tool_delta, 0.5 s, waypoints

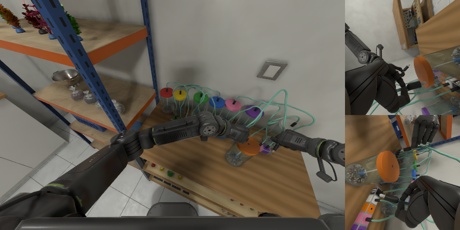R 456 455 239, 29 86 41, -77 -4 64, 0, tips 15 32 91, 16 45 92, 6 38 52, -8 36 47, -19 36 43. L 295 428 271, 65 53 55, -68 6 73, 0, tips 15 -31 91, 16 -44 93, 6 -38 53, -9 -36 47, -18 -35 43. Base. Head 0 49. Camera 672, 0 75 66, 100 0 0

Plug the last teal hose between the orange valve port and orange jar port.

R476517594492455504501t505527476i507473472m500500499r500500500l501499500 L468456511509493504501t504476480i506523478m500500500r500500500l501501501 B500500500 E501500
